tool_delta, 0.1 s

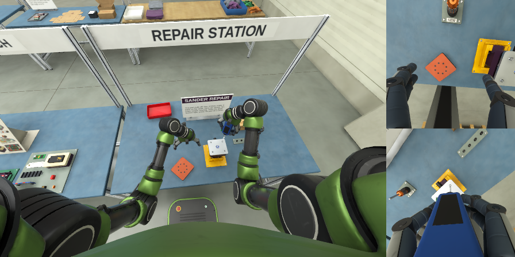R 189 651 395, 0 100 -2, 85 -1 -53, 35, tips 0 -27 144, 12 25 145, -12 25 146. L -35 734 340, 0 100 0, 100 1 10, 126, tips 0 72 146, 12 -71 147, -12 -71 147. Base. Head -4 58. Camera 944, 0 85 53, 100 0 0

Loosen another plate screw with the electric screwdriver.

R501500508500500500485t500541477i500467485m500467485 L500500500500500500499t500500500i500501500m500501500 B500500500 E500500
